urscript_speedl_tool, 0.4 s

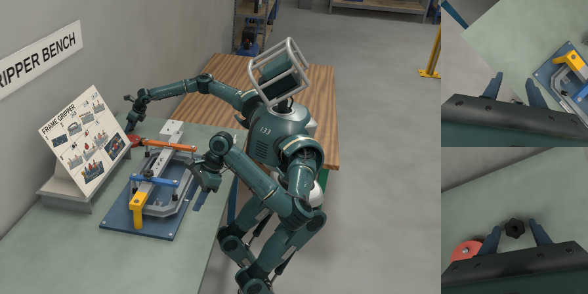R -407 1064 1930, -40 91 13, 31 0 95, 60. L -44 827 1049, -37 92 -16, -40 0 92, 49. Base. Camera 1086, 2 51 86, 100 -5 0

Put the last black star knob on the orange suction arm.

speedl(in_tool([0.001, 0.000, 0.001, 0.00, 0.00, 0.00]), a=5) # right
rq_move(243) # right
speedl(in_tool([0.000, 0.000, 0.000, 0.00, 0.00, 0.00]), a=5) # left
rq_move(141) # left
set_base([0.000, 0.000, 0.000])
